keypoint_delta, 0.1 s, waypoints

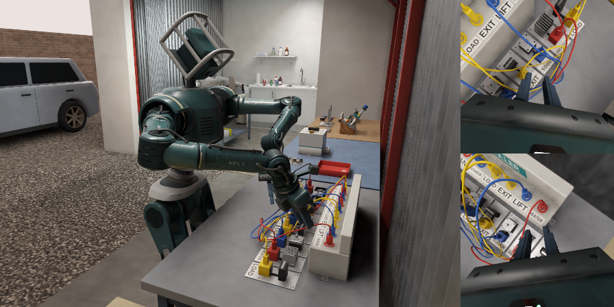R 215 440 837, 46 87 16, 42 -6 -90, 24. L 165 474 1051, 8 88 -47, -100 5 -6, 24. Base. Camera 603, 0 28 96, 100 -1 0

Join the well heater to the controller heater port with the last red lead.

R491494507490507492492505493 L510497532499498497499498497 B499500500
